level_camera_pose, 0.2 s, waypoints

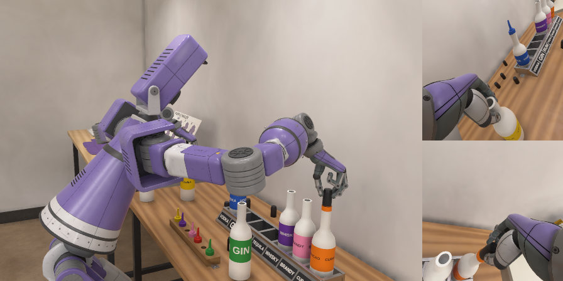R 353 394 1087, -1 100 0, 100 1 -8, 18, tips 15 28 124, 24 60 125, 6 61 125, -10 43 56. L -104 473 1775, 0 100 0, -100 0 6, 20, tips 15 -30 124, 23 -64 126, 6 -65 125, -10 -43 55. Base. Camera 703, 0 22 98, 100 -2 0
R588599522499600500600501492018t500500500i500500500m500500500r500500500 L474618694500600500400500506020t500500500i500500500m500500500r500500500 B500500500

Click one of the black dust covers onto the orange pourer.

R588601522499600500600501492003t504529489i497484494m500486494 L474618694500600499400500506006t503480494i499512496m500507498
